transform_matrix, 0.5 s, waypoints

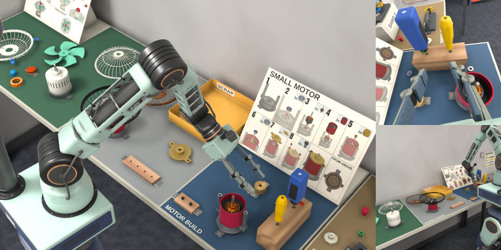R 511 -230 160, 21 -72 -66, -95 -30 1, 52. Base. Camera -315 -905 1418, 46 55 -70, 76 -65 -1
matrix: 0.207 -0.955 0.214 0.511 -0.631 -0.298 -0.717 -0.230 0.748 0.013 -0.664 0.160; gripper: 0.052
base: 0.000 0.000 0.000

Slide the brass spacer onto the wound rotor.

matrix: 0.150 -0.977 0.154 0.596 -0.643 -0.215 -0.735 -0.252 0.751 0.011 -0.661 0.061; gripper: 0.032
